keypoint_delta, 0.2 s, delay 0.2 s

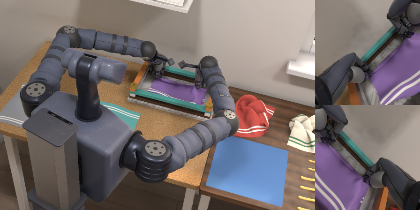R 280 1308 1520, 0 100 0, 6 0 100, 0, tips 15 42 124, 22 50 126, 5 43 123, -13 47 122, -27 49 109. L 111 1309 1568, 0 100 0, -48 0 -87, 0, tips 15 -42 124, 22 -52 126, 2 -46 125, -13 -47 121, -27 -48 110. Base. Camera 2144, 5 69 72, 100 -8 0

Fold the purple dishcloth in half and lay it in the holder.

R504512512501499500501499500t503528486i498482492m500497498r500500500l500501500 L504512513500500499500500499t504472486i497518492m502507496r500499500l500500500 B500500500
